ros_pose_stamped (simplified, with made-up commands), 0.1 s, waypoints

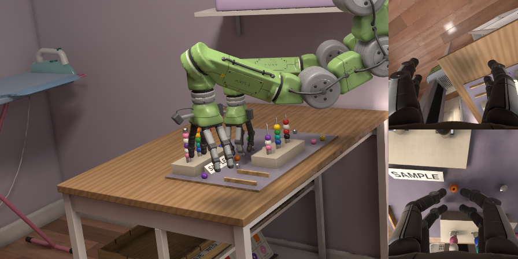R 529 57 47, -1 -1 -100, 2 -100 1, 25, tips 19 -20 147, 18 21 147, -18 20 146, -18 -20 147. L 409 436 157, 0 0 -100, 84 -54 0, 126, tips 18 74 147, 18 -74 147, -18 -74 147, -18 74 147. Base. Camera -432 1773 676, 53 -80 -27, -85 -52 -11
right_pose: {position: {x: 0.5290, y: 0.0568, z: 0.0475}, orientation: {x: 1.000, y: 0.009, z: -0.003, w: 0.003}}
right_gripper: {position: 0.0246}
right_thumb: {thumb_x: 0.0189, thumb_y: -0.0199, thumb_z: 0.1468}
right_index: {index_x: 0.0184, index_y: 0.0207, index_z: 0.1466}
right_middle: {middle_x: -0.0184, middle_y: 0.0198, middle_z: 0.1464}
right_ring: {ring_x: -0.0184, ring_y: -0.0204, ring_z: 0.1468}
left_pose: {position: {x: 0.4089, y: 0.4355, z: 0.1569}, orientation: {x: 0.878, y: 0.480, z: -0.003, w: 0.001}}
left_gripper: {position: 0.1261}
left_thumb: {thumb_x: 0.0184, thumb_y: 0.0740, thumb_z: 0.1466}
left_index: {index_x: 0.0184, index_y: -0.0741, index_z: 0.1465}
left_middle: {middle_x: -0.0184, middle_y: -0.0741, middle_z: 0.1465}
left_ring: {ring_x: -0.0184, ring_y: 0.0741, ring_z: 0.1465}
base: {forward: 0.0000, left: 0.0000, turn_left: 0.000}

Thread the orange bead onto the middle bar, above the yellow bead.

right_pose: {position: {x: 0.5284, y: 0.0560, z: 0.0475}, orientation: {x: 1.000, y: 0.008, z: 0.000, w: 0.001}}
right_gripper: {position: 0.0243}
right_thumb: {thumb_x: 0.0189, thumb_y: -0.0195, thumb_z: 0.1465}
right_index: {index_x: 0.0184, index_y: 0.0197, index_z: 0.1455}
right_middle: {middle_x: -0.0184, middle_y: 0.0201, middle_z: 0.1465}
right_ring: {ring_x: -0.0184, ring_y: -0.0192, ring_z: 0.1461}
left_pose: {position: {x: 0.4087, y: 0.4348, z: 0.1571}, orientation: {x: 0.878, y: 0.478, z: 0.001, w: 0.002}}
base: {forward: 0.0000, left: -0.0003, turn_left: 0.000}
